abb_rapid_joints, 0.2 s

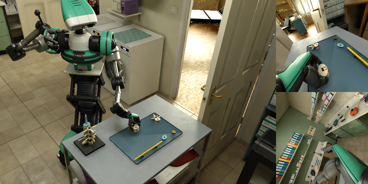R joints 92 32 -50 106 -128 57 -38, 512 45 701, 27 96 10, 94 -24 -24, 96, tips 15 -12 123, 21 106 124, 4 106 125, -13 107 122, -28 104 102. L joints 25 15 0 76 -28 -109 128, 464 456 62, 23 25 -94, 72 -69 0, 23, tips 15 -20 124, 15 -71 125, 7 -44 67, -10 -40 60, -21 -40 54. Torso joints 342. Base. Camera 1694 485 1190, -83 -2 -56, -5 100 5
T_ROB_R: MoveAbsJ [92.1,31.9,-49.6,106.4,-127.9,56.6,-37.6], vmax, fine, tool0;
T_ROB_R: g_MoveTo 96.0;
T_ROB_R: Set_thumb [14.9,-12.0,123.1];
T_ROB_R: Set_index [21.1,105.6,124.2];
T_ROB_R: Set_middle [3.9,106.3,125.3];
T_ROB_R: Set_ring [-12.5,106.7,121.6];
T_ROB_R: Set_little [-28.1,104.4,102.2];
T_ROB_L: MoveAbsJ [24.8,15.0,0.2,76.1,-27.8,-109.0,128.3], vmax, fine, tool0;
T_ROB_L: g_MoveTo 22.9;
T_ROB_L: Set_thumb [15.3,-19.5,124.1];
T_ROB_L: Set_index [15.4,-71.2,124.8];
T_ROB_L: Set_middle [6.7,-43.7,67.5];
T_ROB_L: Set_ring [-9.7,-40.1,59.9];
T_ROB_L: Set_little [-21.2,-40.3,54.2];
Set_torso [342.4];
Set_base [0.0,0.0,0.0];

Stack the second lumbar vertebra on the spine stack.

T_ROB_L: MoveAbsJ [21.6,16.3,-2.3,84.6,-26.3,-107.9,120.2], vmax, fine, tool0;
T_ROB_L: g_MoveTo 7.9;
T_ROB_L: Set_thumb [17.3,-47.8,116.1];
T_ROB_L: Set_index [19.3,-43.2,115.8];
T_ROB_L: Set_middle [6.7,-43.7,64.5];
T_ROB_L: Set_ring [-9.7,-41.1,56.9];
T_ROB_L: Set_little [-21.2,-41.3,52.2];
Set_base [-0.1,0.1,0.0];
